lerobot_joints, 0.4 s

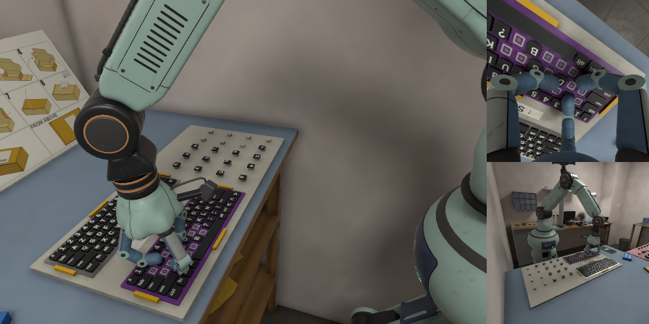R joints -22 39 95 -7 45 -64, 436 187 14, -13 -8 -99, -3 100 -7, 24, tips 0 -21 132, 18 10 132, -16 10 129. Torso joints 249. Base. Camera 180 513 435, 31 -80 -52, -94 -35 -2
{"j1.pos": -22.5, "j2.pos": 39.3, "j3.pos": 95.4, "j4.pos": -6.8, "j5.pos": 45.4, "j6.pos": -64.0, "grip.pos": 17, "thumb_x.pos": 0.0, "thumb_y.pos": -21.0, "thumb_z.pos": 132.2, "index_x.pos": 17.9, "index_y.pos": 10.3, "index_z.pos": 132.5, "middle_x.pos": -15.8, "middle_y.pos": 9.6, "middle_z.pos": 129.1, "t1.pos": 249.1, "forward.pos": 0.0, "left.pos": 0.0, "turn_left.pos": 0.0}

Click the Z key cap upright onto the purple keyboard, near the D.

{"j1.pos": -22.5, "j2.pos": 39.3, "j3.pos": 95.5, "j4.pos": -6.8, "j5.pos": 45.8, "j6.pos": -64.0, "grip.pos": 19, "thumb_x.pos": 0.0, "thumb_y.pos": -20.7, "thumb_z.pos": 132.2, "index_x.pos": 18.1, "index_y.pos": 10.6, "index_z.pos": 132.7, "middle_x.pos": -20.4, "middle_y.pos": 11.1, "middle_z.pos": 134.6, "t1.pos": 248.7, "forward.pos": -0.1, "left.pos": -0.1, "turn_left.pos": 0.0}
